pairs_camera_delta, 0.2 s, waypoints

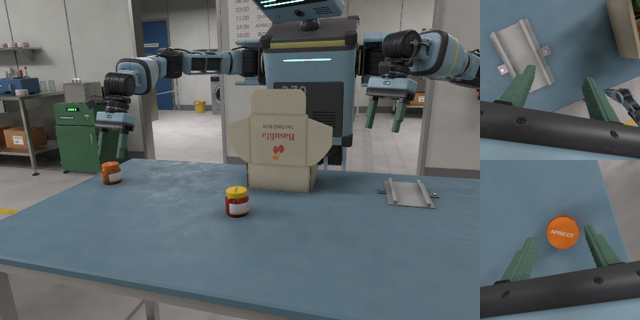R -384 -19 1076, -12 99 -2, -89 -10 45, 66. L 371 -90 943, -19 98 11, -60 -20 77, 66. Base. Camera 355, -3 -96 -28

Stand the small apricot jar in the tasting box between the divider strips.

R: position x=-3 y=+21 z=+4 rotation rx=-0.1 ry=+0.0 rz=+0.1 | L: position x=+0 y=+0 z=+0 | base forward=+0 left=+0 turn_left=+0.0
